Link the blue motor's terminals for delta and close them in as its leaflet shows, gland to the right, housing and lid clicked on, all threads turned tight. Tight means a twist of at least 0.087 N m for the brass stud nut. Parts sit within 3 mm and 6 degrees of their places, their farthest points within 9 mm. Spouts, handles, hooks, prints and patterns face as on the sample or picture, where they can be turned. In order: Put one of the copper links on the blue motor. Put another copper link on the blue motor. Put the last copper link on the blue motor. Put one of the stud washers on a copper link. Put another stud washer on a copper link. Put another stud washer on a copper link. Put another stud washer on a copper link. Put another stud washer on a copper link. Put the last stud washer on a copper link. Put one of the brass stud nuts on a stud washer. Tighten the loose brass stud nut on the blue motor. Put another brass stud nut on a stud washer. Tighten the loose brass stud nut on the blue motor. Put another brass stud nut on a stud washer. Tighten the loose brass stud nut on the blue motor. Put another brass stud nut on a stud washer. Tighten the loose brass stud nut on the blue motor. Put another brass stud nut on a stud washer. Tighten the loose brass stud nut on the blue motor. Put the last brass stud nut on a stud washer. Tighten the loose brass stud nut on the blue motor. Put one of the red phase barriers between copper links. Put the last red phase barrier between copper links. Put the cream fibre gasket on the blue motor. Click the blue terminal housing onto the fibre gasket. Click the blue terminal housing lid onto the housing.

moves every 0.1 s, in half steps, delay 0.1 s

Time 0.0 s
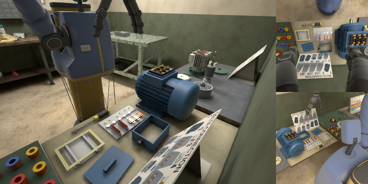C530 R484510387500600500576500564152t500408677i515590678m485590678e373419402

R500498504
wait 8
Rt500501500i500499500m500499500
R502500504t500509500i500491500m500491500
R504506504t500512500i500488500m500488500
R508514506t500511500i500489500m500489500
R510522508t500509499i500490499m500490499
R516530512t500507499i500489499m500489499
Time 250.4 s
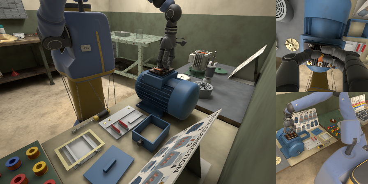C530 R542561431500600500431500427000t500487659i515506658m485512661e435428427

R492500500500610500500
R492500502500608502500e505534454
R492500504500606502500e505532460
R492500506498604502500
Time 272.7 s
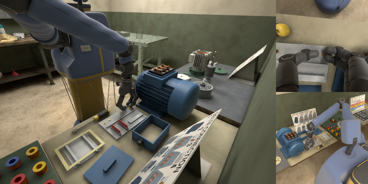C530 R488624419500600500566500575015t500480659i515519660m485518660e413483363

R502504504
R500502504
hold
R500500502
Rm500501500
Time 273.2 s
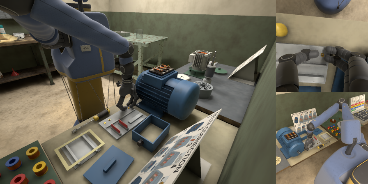C530 R488625419500600500566500575015t500480658i515519660m485518660e414484363

hold
Rt500504500i500496500m500496500
Rt500505500i500495500
hold
Rt500504500i500495500m500496500
Rt500503500i500495500m500496500
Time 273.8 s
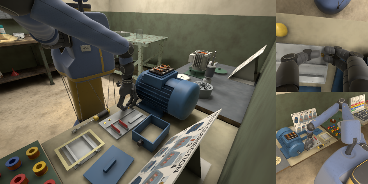C530 R488625419500600500566500575007t500485658i515514660m485514660e414484363

Rt500503500i500495500m500496500
Rt500503500i500495500m500496500
Rt500500499i500501500m500499500
Rt500501498i500500499m500498499
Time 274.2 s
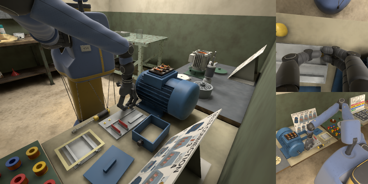C530 R488625419500600500566500575001t500487659i515508660m485512660e414484363

R500500502t500502498
Rt500503499i500498499m500497499
hold
R500498502
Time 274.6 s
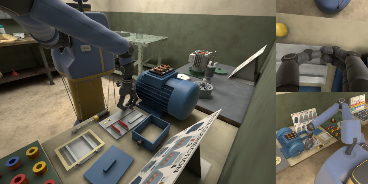C530 R488625419500600500566500575001t500487658i515509659m485512660e414484363

hold
hold
R498492500
R496486498
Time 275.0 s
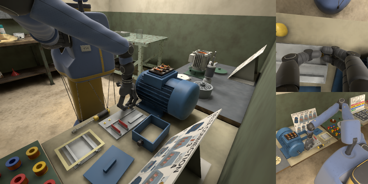C530 R488624419500600500567500575000t500487659i515508659m485512660e413483363

R494474496
R490460492500498500500
R488446488500484500500
R486436486500464500500e460452507
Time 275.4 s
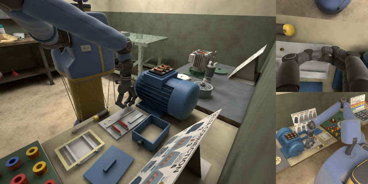C530 R486618417500600500565500576000t500487659i515508659m485512660e410481363

R486424484500442500500e454440513
R486412482500424500500e448434517
R486408482500418500500e444434519
R490408484500416500500e448436523
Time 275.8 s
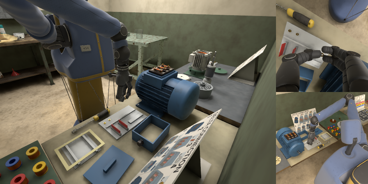C530 R483602413501600500524500597000t500487659i515508659m485512660e400468366

R494406488500414502500e454438527
R496404490500416502500e458440531
R500404492500416502500e460440533
R504404494500414500500e467440536
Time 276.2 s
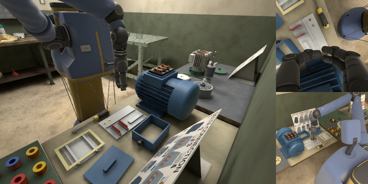C530 R481582410500600500462500593000t500487659i515508659m485512660e389454372

R510406498500416500500e475444538
R516408502500416500500m500495498e483446542
R524408506500416500500e491446548
R528408512500414500500e499446552
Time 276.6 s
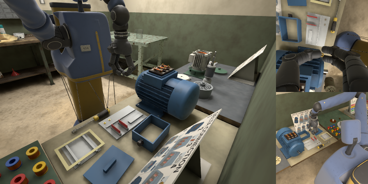C530 R484559410500600500411500545000t500487659i515508659m485512661e382437383

R534412517500416500500e509450554
R542418521500416500500e519452558
R550424527500414500500e529454564
R558430533500414500500e537458565
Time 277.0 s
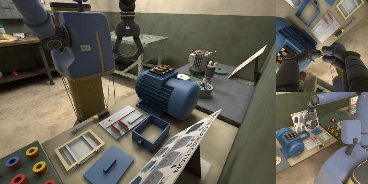C530 R491544413500600500400500492000t500487659i515508659m485512661e384429393

R565442539500416500500e547462565
R571452543500416500500e553468565
R573468547500416498500e559476563
R577480549500414498500
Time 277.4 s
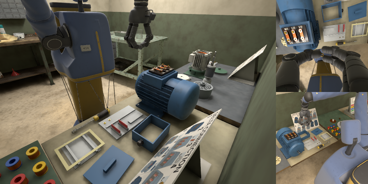C530 R508532422500600500430500429000t500487659i515508659m485512661e397418412

R577496551500416498500
R577510551500416498500
R573528549500416498500
R567544547500416498500
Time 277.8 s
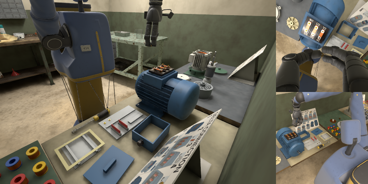C530 R522533431500600499477499403000t500487659i515508659m485512661e409417422

R555562539502416500500
R544572531502418498500
R528572522500432498500e548518517
R516566516500452498500e538516511
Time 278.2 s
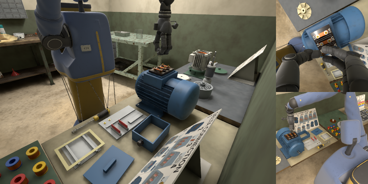C530 R534549439499600499542500409000t500487659i515508659m485512661e426420432

R506552510500476498500
R502542504
R500528502
R500516502
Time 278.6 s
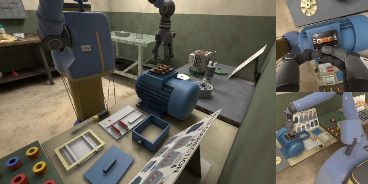C530 R535558440500600499552500415000t500487659i515508659m485512661e430422432

hold
R498500504
hold
R500498502
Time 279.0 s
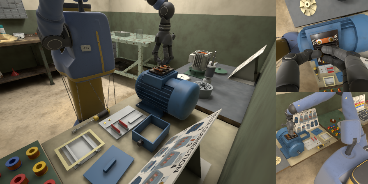C530 R535559440500600499552500414000t500487659i515508659m485512661e430423431

hold
hold
R500502502500498500500
R498506504
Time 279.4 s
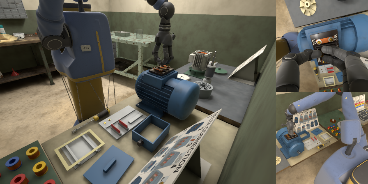C530 R535559440500600500552500415000t500487659i515508659m485512661e430423431

R498506504500500500500t500502499m500495496
R500504502
hold
hold
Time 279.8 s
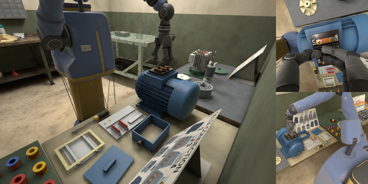C530 R535561440500600500552500415001t500487659i515508659m485512660e431424430

R500498504
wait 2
R500500502
hold
R500500502
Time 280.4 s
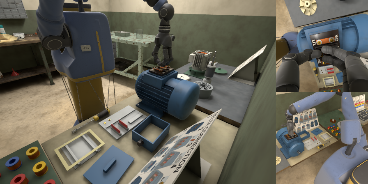C530 R535561440500600500552500415001t500487659i515508659m485512659e431424430

hold
R500500502
R500502502
Rt500503498m500496498
hold
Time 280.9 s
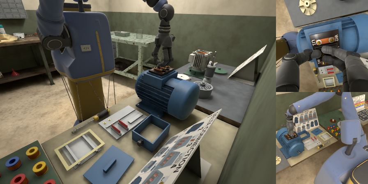C530 R535561440500600500552500415001t500487659i515508659m485512659e431424430

R500500504
hold
hold
R502498500500522500500t500504498i500499500
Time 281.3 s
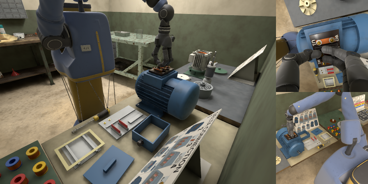C530 R535562440500600500552500415001t500487659i515508659m485512660e431424430

R502498498500550500500t500505497i500498499m500494497
R502500498500576500500
R500500496500596500500t500506497
R500500496500604500500
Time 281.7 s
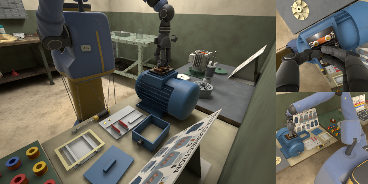C530 R535562439500600500521500402000t500487659i515506658m485512660e431427425

R498500496498606500500
R496500496498606500500e505532458
R494500498500606500500
R494500498500604502500
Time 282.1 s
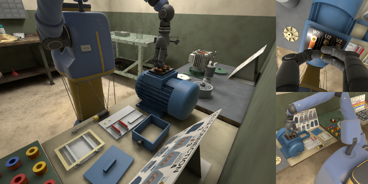C530 R535562438500600500446500416000t500487659i515506658m485512660e431434414

R494500500500602502500
R492500502498600500500e505532466
R492500502498600500500e506530470
R492500504498602502500e508534468
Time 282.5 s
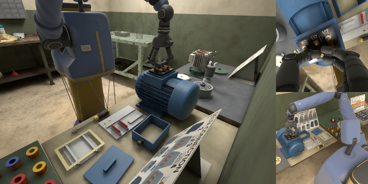C530 R534562437501600500403501476000t500487659i515506658m485512660e431440405

R492500506500600502500e508536468
R492500508500600502500e508534470
R492500508500600502500e510534474
R494500510498602502500e510536474
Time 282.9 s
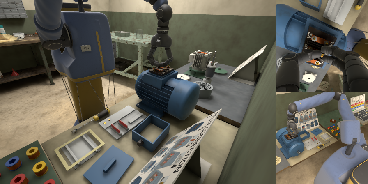C530 R532562437500600500418500557000t500487659i515506658m485512660e432449397

R496500510498600500500e512534478
R498500512500598500500e512532480
R498500512500596500500
R500500512500596502500
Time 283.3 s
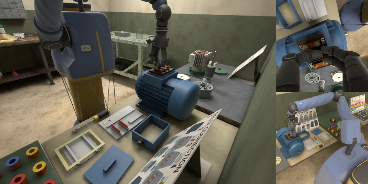C530 R532562438500600500469500595000t500487659i515506658m485511659e433453394

R502500512500594502500
R504500512498596500500e516528490
R504500510498596500500e514524492
R504500510500592502500e514526492
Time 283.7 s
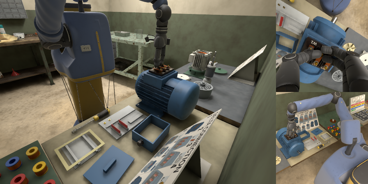C530 R532562440500600500540500592000t500487659i515506658m485511659e436460390

R506500508500590500500e510510500
R506500506498592500500e504494508
R508500506498596500500
R508500504500592500500e508510500
